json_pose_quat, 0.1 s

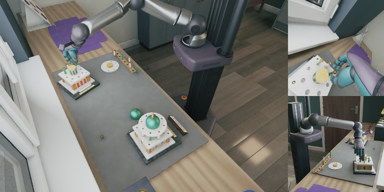R 748 -63 139, 0 -1 -100, 65 -76 0, 25, tips 15 27 125, 25 67 126, 6 67 125, -10 40 63, -22 40 57. Base. Camera 603 901 798, -18 -66 -73, -96 27 -1
{"arm": {"position": [0.748, -0.063, 0.139], "rotation": [0.003, 0.938, 0.346, -0.003], "gripper": 0.025, "thumb": [0.015, 0.027, 0.125], "index": [0.025, 0.067, 0.126], "middle": [0.006, 0.067, 0.125], "ring": [-0.010, 0.040, 0.063], "little": [-0.022, 0.040, 0.057]}, "base": [0.000, 0.000, 0.000]}

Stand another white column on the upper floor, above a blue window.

{"arm": {"position": [0.727, -0.076, 0.166], "rotation": [0.003, 0.940, 0.342, -0.004], "gripper": 0.024, "index": [0.024, 0.067, 0.126], "ring": [-0.010, 0.040, 0.065], "little": [-0.021, 0.039, 0.059]}}
